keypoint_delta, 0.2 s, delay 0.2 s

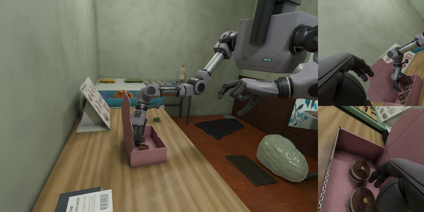R -74 423 776, 0 100 1, -19 1 -98, 72, tips 15 3 125, 24 90 125, 5 90 126, -11 40 66, -27 38 59. L 259 157 555, -51 82 27, 74 57 -36, 72, tips 15 -3 124, 24 -90 125, 5 -90 125, -11 -40 66, -27 -38 59. Base. Camera 1256, 2 31 95, 100 -6 0

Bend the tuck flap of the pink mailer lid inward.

R500426540500500505498500496t500499500i500500500m500500500r500500500l500500500 L500500500503502498496497502t500500500i500500500m500500500r500500501l500500500
